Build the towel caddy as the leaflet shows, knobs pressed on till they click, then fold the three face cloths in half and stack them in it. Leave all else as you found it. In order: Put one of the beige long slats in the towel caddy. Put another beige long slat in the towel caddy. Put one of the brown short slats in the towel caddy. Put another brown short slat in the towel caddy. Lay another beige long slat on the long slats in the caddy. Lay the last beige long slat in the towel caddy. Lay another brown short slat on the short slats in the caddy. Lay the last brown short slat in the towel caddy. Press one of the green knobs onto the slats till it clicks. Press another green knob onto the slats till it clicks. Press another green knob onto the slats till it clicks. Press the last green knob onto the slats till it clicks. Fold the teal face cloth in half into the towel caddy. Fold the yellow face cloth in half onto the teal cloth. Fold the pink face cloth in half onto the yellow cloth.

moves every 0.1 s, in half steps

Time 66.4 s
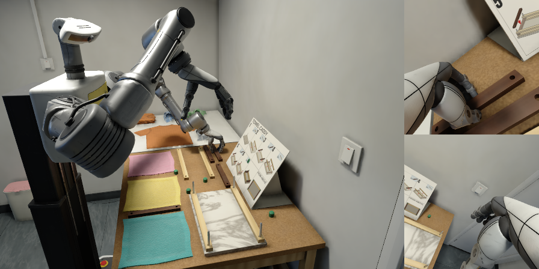C523 R500563436500600500600500503104t509490633i525612635m507613635r489613631e450548359 L518687626500600500402500482023t515469634i525429635m507429635r488430632e427582645

Lt502478492i499512496m500505498
Lt504466486i498519493m499510496r500506498
Lt503469487r500508497
Lt503471488
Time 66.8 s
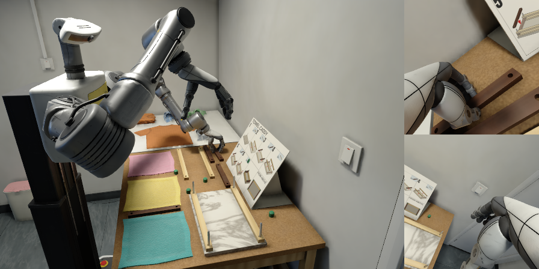C523 R500563436500600500600500503104t509490633i525612635m507613635r489613631e450548359 L518687626500600500402500482018t516465633i524430635m506431634r488432631e427582645

Lt503471488m500508497r500506498
Lt502473489i499517494m500507498
Lt502474490i499516495r501505498
Lt502476491i499515495m500506498
L497494499t501479492i499514496m500505498r501504499
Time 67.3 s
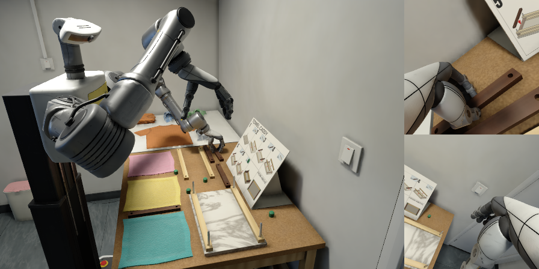C523 R500563436500600500600500503104t509490633i525612635m507613635r489613631e450548359 L518687626500600500402500482019t516465633i524431635m506431635r489432631e427582645

L497486499t501480493i499513496r500504499
L499476498t501482494i499512497
L499466498t500482494m500504498
L498454501t500483495i499511497m500504499e505460502
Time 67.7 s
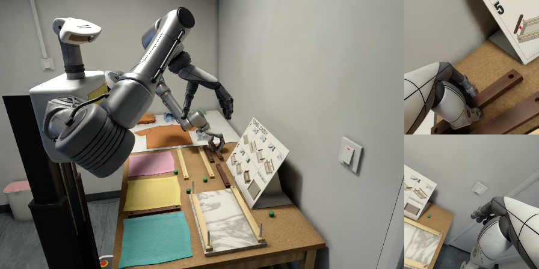C523 R500563436500600500600500503104t509490633i525612635m507613635r489613631e450548359 L518683626501600500402500482019t516466634i524431635m506431635r489432632e426579645

L497444499t500483495
L497434499t500483495i499510497
L497428499t500483495m500503499r500503499
L499416498t500484495i500509497
